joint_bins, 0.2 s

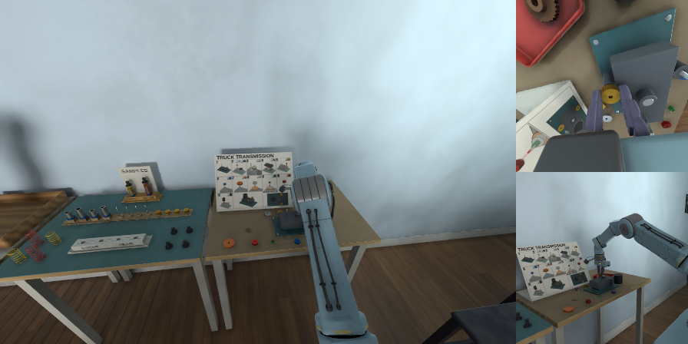R joints 0 57 -21 61 -2 76 52, 717 -111 878, 1 0 -100, -100 7 -1, 23. Torso joints 476. Camera 30 174 1488, 86 -10 -51, -11 -99 0

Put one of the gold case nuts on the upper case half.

120 130 107 130 146 131 199 0 128
